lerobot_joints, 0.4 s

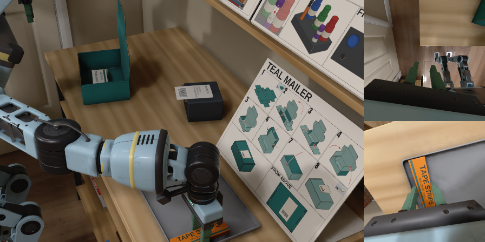R joints 132 71 -102 39 -85 90 -30, 460 -746 844, 0 0 -100, 3 100 0, 34. L joints 154 80 -88 135 -63 108 -136, 327 341 983, 1 -1 -100, -25 -97 0, 30. Torso joints 305. Base. Camera 108 -1347 1667, 37 72 -59, 89 -45 0
{"right_j1.pos": 131.9, "right_j2.pos": 71.0, "right_j3.pos": -101.9, "right_j4.pos": 39.1, "right_j5.pos": -85.3, "right_j6.pos": 89.6, "right_j7.pos": -30.3, "right_grip.pos": 31, "left_j1.pos": 153.8, "left_j2.pos": 80.2, "left_j3.pos": -88.2, "left_j4.pos": 134.7, "left_j5.pos": -63.4, "left_j6.pos": 107.7, "left_j7.pos": -135.8, "left_grip.pos": 27, "t1.pos": 304.6, "forward.pos": 0.0, "left.pos": 0.0, "turn_left.pos": 0.0}

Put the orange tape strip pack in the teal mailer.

{"right_j1.pos": 133.5, "right_j2.pos": 71.6, "right_j3.pos": -101.5, "right_j4.pos": 40.1, "right_j5.pos": -85.8, "right_j6.pos": 91.1, "right_j7.pos": -29.9, "right_grip.pos": 25, "left_j1.pos": 153.8, "left_j2.pos": 80.3, "left_j3.pos": -88.2, "left_j4.pos": 134.7, "left_j5.pos": -63.4, "left_j6.pos": 107.7, "left_j7.pos": -135.9, "left_grip.pos": 27, "t1.pos": 304.6, "forward.pos": -0.1, "left.pos": 0.0, "turn_left.pos": 0.0}
